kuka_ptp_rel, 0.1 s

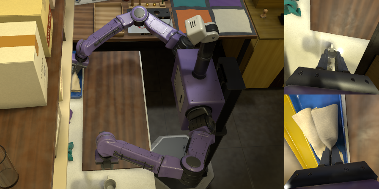R joints 112 41 53 79 -63 -65 -35, 660 -286 26, 35 -1 -94, -94 4 -35, 9. L joints 140 61 46 97 78 108 -99, 500 357 143, 0 0 -100, -100 4 0, 25. Torso joints 742. Base. Camera 494 979 1540, -11 -58 -81, -99 10 6

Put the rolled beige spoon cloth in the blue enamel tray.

R: PTP_REL {A1 -0.10, A2 -0.05, A3 -0.04, A4 -0.08, A5 -0.04, A6 0.14, A7 -0.06}
R: GRIP(7.1)
